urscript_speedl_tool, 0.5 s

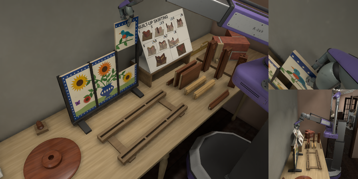R -37 434 957, 3 100 -5, -78 6 62, 3, tips 17 35 122, 23 55 121, 2 52 121, -8 29 71, -16 29 62. Base. Camera 904, 0 68 74, 100 0 0

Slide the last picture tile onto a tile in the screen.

speedl(in_tool([0.005, 0.002, 0.010, 0.01, -0.03, 0.00]), a=5)
rq_move(255)
set_thumb([0.000, 0.000, 0.000])
set_index([0.000, 0.000, 0.000])
set_middle([0.000, 0.000, 0.000])
set_ring([0.000, 0.000, 0.000])
set_little([0.000, 0.000, 0.000])
set_base([0.000, 0.000, 0.000])
